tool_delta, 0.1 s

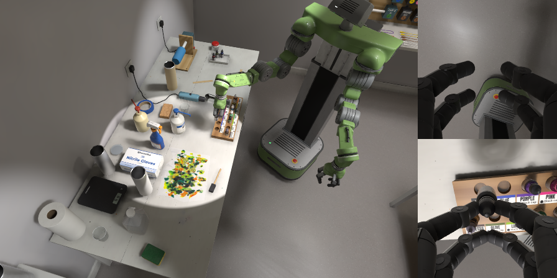R 75 1173 1006, -1 100 0, 30 0 95, 11, tips 18 -14 146, 18 14 146, -18 6 143, -18 -6 143. L 612 1207 592, -1 100 -1, -92 -1 39, 28, tips 19 22 146, 18 -22 146, -18 -22 146, -18 22 147. Base. Camera 1328, 1 82 58, 100 -1 0

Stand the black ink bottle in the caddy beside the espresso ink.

R500500500500500500489t500513494i502480491m500490495r500510495 L500500500500500500501t500500500i500499500m500501500r500500500 B501502507
